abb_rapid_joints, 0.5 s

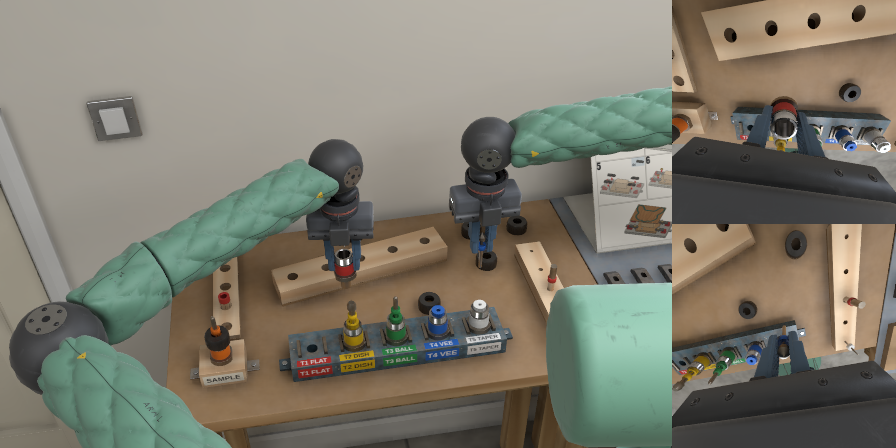R joints 112 45 -113 113 -80 77 -105, 720 -184 165, 0 0 -100, -21 -98 0, 15. L joints 91 32 -89 99 -90 90 -134, 791 48 144, 0 -1 -100, -36 -93 1, 33. Torso joints 616. Base. Camera -167 324 1041, 75 -21 -63, -32 -95 -7
T_ROB_R: MoveAbsJ [111.7,45.1,-113.3,112.5,-79.5,77.2,-104.8], vmax, fine, tool0;
T_ROB_R: g_MoveTo 14.6;
T_ROB_L: MoveAbsJ [90.7,31.8,-89.3,98.8,-89.8,90.3,-134.4], vmax, fine, tool0;
T_ROB_L: g_MoveTo 32.7;
Set_torso [615.8];
Set_base [0.0,0.0,0.0];

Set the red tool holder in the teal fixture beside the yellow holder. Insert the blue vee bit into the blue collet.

T_ROB_R: MoveAbsJ [111.4,37.6,-111.4,116.4,-78.4,75.4,-94.3], vmax, fine, tool0;
T_ROB_R: g_MoveTo 0.0;
T_ROB_L: MoveAbsJ [90.0,43.3,-90.6,111.7,-90.8,88.9,-136.9], vmax, fine, tool0;
T_ROB_L: g_MoveTo 0.1;
Set_torso [614.5];
